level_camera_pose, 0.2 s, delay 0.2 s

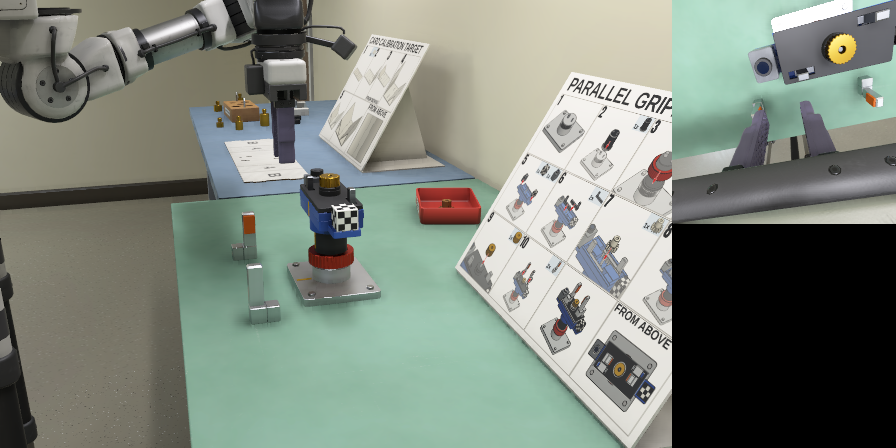R -73 196 926, 0 100 0, 23 0 -97, 35. Base. Camera 367, -1 31 95, 100 2 0
R482549482500600500523500403035 B500500500

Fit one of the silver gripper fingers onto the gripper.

R469563492500600500524500403035
